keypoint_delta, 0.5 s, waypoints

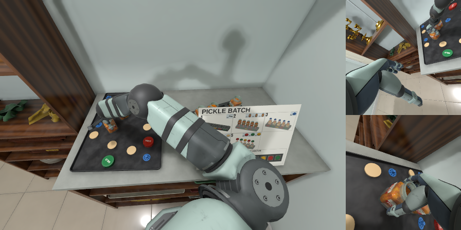R -349 576 443, 0 100 -1, -65 1 76, 69, tips 13 -2 105, 18 80 106, 3 80 105, -11 81 102. L -381 318 33, 0 100 0, 62 0 -78, 81, tips 13 10 103, 18 -89 104, 3 -89 105, -11 -90 102. Base. Head -39 49. Camera 639, 0 75 66, 100 0 0

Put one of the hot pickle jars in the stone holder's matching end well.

R500500500489500513511500487t500510500i500490500m500495500r500488500 L500500500500500500500500500 B500500500 E500500
